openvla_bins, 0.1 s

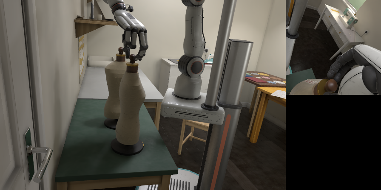R -44 -179 950, -8 94 32, 76 27 -60, 37, tips 21 37 176, 34 95 178, 9 96 178, -14 57 94, -30 56 84. Base. Camera 608, 8 -94 -32

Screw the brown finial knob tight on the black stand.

128 128 128 128 129 128 55 128 128 128 128 128 128 128 128 128 128 128 128 128 128 128 128 128 128
